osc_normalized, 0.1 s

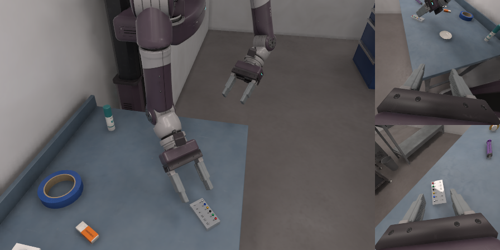R 249 -614 55, 54 -55 -64, -72 -69 -1, 62. L 308 -222 96, -36 -72 -60, -89 45 0, 62. Camera 324 -1043 622, -17 76 -63, 98 21 -1

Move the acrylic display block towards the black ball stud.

[0.006, -0.006, -0.045, 0.000, 0.000, -0.006, -0.32, 0.000, 0.000, 0.000, 0.000, 0.000, 0.000, -0.32]
